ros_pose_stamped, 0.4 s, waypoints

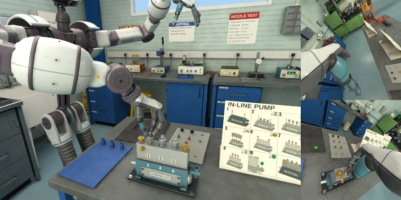R 635 -251 210, 1 -2 -100, 65 76 -1, 9, tips 21 44 154, 34 72 155, 9 73 155. L 637 371 631, -1 0 -100, -96 -27 1, 119, tips 21 14 152, 30 -130 154, 6 -130 154. Base. Camera 873 -817 540, -36 88 -32, 93 37 -3
right_pose: {position: {x: 0.6355, y: -0.2515, z: 0.2105}, orientation: {x: 0.344, y: 0.939, z: -0.007, w: 0.006}}
right_gripper: {position: 0.0086}
right_thumb: {thumb_x: 0.0209, thumb_y: 0.0437, thumb_z: 0.1537}
right_index: {index_x: 0.0336, index_y: 0.0725, index_z: 0.1548}
right_middle: {middle_x: 0.0090, middle_y: 0.0729, middle_z: 0.1548}
left_pose: {position: {x: 0.6369, y: 0.3706, z: 0.6314}, orientation: {x: 0.798, y: -0.603, z: -0.003, w: 0.002}}
left_gripper: {position: 0.1190}
left_thumb: {thumb_x: 0.0215, thumb_y: 0.0136, thumb_z: 0.1519}
left_index: {index_x: 0.0299, index_y: -0.1296, index_z: 0.1536}
left_middle: {middle_x: 0.0058, middle_y: -0.1301, middle_z: 0.1545}
base: {forward: 0.0000, left: 0.0000, turn_left: 0.000}

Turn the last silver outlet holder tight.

right_pose: {position: {x: 0.6365, y: -0.2510, z: 0.2111}, orientation: {x: 0.108, y: 0.994, z: -0.001, w: 0.000}}
right_gripper: {position: 0.0084}
right_thumb: {thumb_x: 0.0208, thumb_y: 0.0440, thumb_z: 0.1536}
right_index: {index_x: 0.0336, index_y: 0.0723, index_z: 0.1550}
right_middle: {middle_x: 0.0088, middle_y: 0.0734, middle_z: 0.1547}
left_pose: {position: {x: 0.6374, y: 0.3706, z: 0.6306}, orientation: {x: 0.798, y: -0.603, z: -0.003, w: 0.002}}
base: {forward: 0.0001, left: 0.0000, turn_left: 0.000}
